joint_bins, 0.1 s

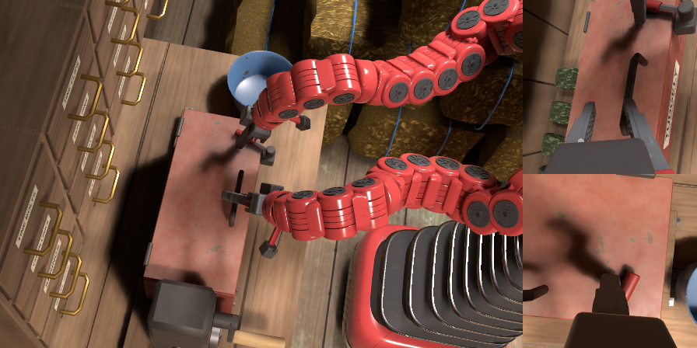R joints 12 17 -28 13 -41 -32 20, 685 44 202, 31 1 -95, 1 -100 0, 0. L joints 37 8 -31 27 -24 -38 -115, 669 203 269, 57 -37 -74, -82 -26 -51, 34. Torso joints 880. Camera 634 821 1666, 0 -44 -90, -98 -17 9

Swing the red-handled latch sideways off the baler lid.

130 126 127 131 124 125 118 0 136 127 129 127 139 128 114 109 128
